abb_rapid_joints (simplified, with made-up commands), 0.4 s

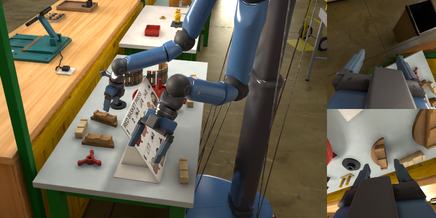R joints -14 17 63 -12 -70 -130, 567 -137 870, 22 -14 -96, 55 84 0, 70. L joints 36 -2 119 0 -80 8, 449 483 1076, 48 35 -80, 67 -73 9, 94. Torso joints 845. Base. Camera 509 1342 1761, -11 -84 -53, -99 11 3
T_ROB_R: MoveAbsJ [-14.1,17.4,63.2,-11.7,-70.3,-129.9], v10, fine, tool0;
T_ROB_R: g_MoveTo 70.0;
T_ROB_L: MoveAbsJ [36.0,-2.4,119.2,0.0,-80.1,8.3], v10, fine, tool0;
T_ROB_L: g_MoveTo 94.0;
Set_torso [845.0];
Set_base [0.0,0.0,0.0];

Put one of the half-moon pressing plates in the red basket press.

T_ROB_R: MoveAbsJ [-13.7,20.4,53.5,-12.0,-64.0,-129.4], v100, fine, tool0;
T_ROB_L: MoveAbsJ [35.9,-2.3,119.1,-0.1,-80.1,8.3], v10, fine, tool0;
Set_base [-0.1,0.0,0.0];
